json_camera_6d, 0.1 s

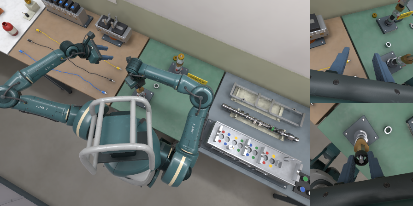R -84 -96 994, 0 27 96, 78 -61 17, 27. L -242 -259 980, 61 -14 78, 49 84 -23, 50. Base. Camera 1162, 0 -27 -96
{"right": {"position": [-0.084, -0.096, 0.994], "rotation": [-0.630, -0.748, 0.208, 0.777, -0.607, 0.168], "gripper": 0.027}, "left": {"position": [-0.242, -0.259, 0.980], "rotation": [0.626, -0.525, -0.577, 0.489, 0.840, -0.235], "gripper": 0.050}, "base": [0.000, 0.000, 0.000]}

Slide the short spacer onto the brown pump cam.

{"right": {"position": [-0.084, -0.091, 1.011], "rotation": [-0.629, -0.749, 0.208, 0.777, -0.607, 0.167], "gripper": 0.023}, "left": {"position": [-0.242, -0.259, 0.980], "rotation": [0.626, -0.525, -0.577, 0.489, 0.840, -0.235], "gripper": 0.051}, "base": [0.000, 0.000, 0.000]}
